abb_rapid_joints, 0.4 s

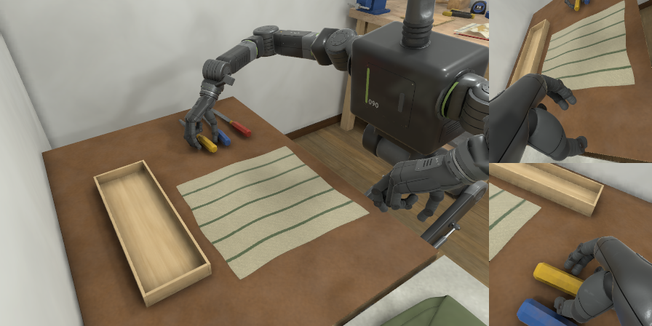R joints 63 78 -58 110 82 -46 33, 508 -312 17, -2 37 -93, 100 7 1, 43, tips 15 18 124, 24 77 125, 6 75 124, -10 40 66, -21 39 60. L joints 92 87 -60 126 115 -73 -20, 363 280 150, 0 0 -100, -50 87 0, 50, tips 15 -14 124, 24 -79 125, 6 -79 126, -10 -40 66, -21 -39 60. Torso joints 174. Base. Camera 843 542 619, -38 -70 -60, -87 50 -3
T_ROB_R: MoveAbsJ [63.5,77.5,-57.8,109.6,81.9,-46.3,33.2], vmax, fine, tool0;
T_ROB_R: g_MoveTo 43.2;
T_ROB_R: Set_thumb [15.0,17.5,124.0];
T_ROB_R: Set_index [23.7,76.6,125.2];
T_ROB_R: Set_middle [6.2,74.9,124.2];
T_ROB_R: Set_ring [-9.8,40.2,66.2];
T_ROB_R: Set_little [-20.9,39.3,59.7];
T_ROB_L: MoveAbsJ [91.6,87.5,-59.7,126.1,115.2,-72.6,-19.7], vmax, fine, tool0;
T_ROB_L: g_MoveTo 49.7;
T_ROB_L: Set_thumb [14.8,-14.4,124.2];
T_ROB_L: Set_index [23.8,-79.3,125.4];
T_ROB_L: Set_middle [5.9,-79.1,125.8];
T_ROB_L: Set_ring [-9.8,-40.4,66.2];
T_ROB_L: Set_little [-21.3,-39.2,59.8];
Set_torso [174.1];
Set_base [0.0,0.0,0.0];

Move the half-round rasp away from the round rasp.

T_ROB_R: MoveAbsJ [63.5,77.6,-57.6,109.3,83.4,-46.6,32.0], vmax, fine, tool0;
T_ROB_R: g_MoveTo 37.5;
T_ROB_R: Set_thumb [15.0,22.5,124.0];
T_ROB_R: Set_index [23.7,71.6,125.2];
T_ROB_R: Set_middle [6.2,72.0,125.0];
T_ROB_R: Set_ring [-9.9,39.9,66.4];
T_ROB_R: Set_little [-21.3,39.5,59.1];
T_ROB_L: g_MoveTo 50.1;
T_ROB_L: Set_thumb [15.2,-14.0,123.9];
T_ROB_L: Set_index [23.7,-79.9,125.1];
T_ROB_L: Set_middle [5.8,-79.3,125.8];
T_ROB_L: Set_ring [-9.8,-40.4,66.3];
T_ROB_L: Set_little [-21.1,-39.2,59.9];
Set_base [0.0,-0.1,0.0];
